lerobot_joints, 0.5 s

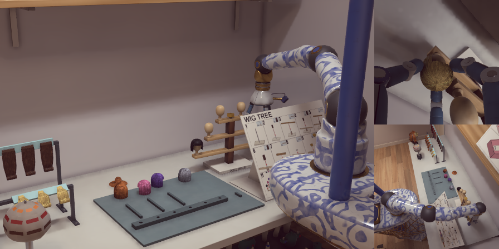R joints 44 73 54 53 -53 75 -103, 632 -244 148, -1 0 -100, -18 98 0, 41, tips 0 -29 147, 25 14 147, -25 14 147. Torso joints 588. Base. Camera -735 1090 747, 78 -55 -30, -58 -82 1
{"j1.pos": 43.6, "j2.pos": 72.9, "j3.pos": 53.6, "j4.pos": 52.5, "j5.pos": -52.9, "j6.pos": 74.6, "j7.pos": -102.6, "grip.pos": 29, "thumb_x.pos": 0.0, "thumb_y.pos": -28.9, "thumb_z.pos": 146.6, "index_x.pos": 24.9, "index_y.pos": 14.1, "index_z.pos": 146.8, "middle_x.pos": -24.7, "middle_y.pos": 14.0, "middle_z.pos": 146.8, "t1.pos": 588.3, "forward.pos": 0.0, "left.pos": 0.0, "turn_left.pos": 0.0}

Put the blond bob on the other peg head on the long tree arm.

{"j1.pos": 43.3, "j2.pos": 74.7, "j3.pos": 52.5, "j4.pos": 52.6, "j5.pos": -53.4, "j6.pos": 72.5, "j7.pos": -102.5, "grip.pos": 19, "thumb_x.pos": 0.0, "thumb_y.pos": -24.2, "thumb_z.pos": 145.2, "index_x.pos": 18.4, "index_y.pos": 10.6, "index_z.pos": 144.6, "middle_x.pos": -18.1, "middle_y.pos": 10.4, "middle_z.pos": 144.6, "t1.pos": 588.3, "forward.pos": 0.0, "left.pos": -0.2, "turn_left.pos": 0.0}
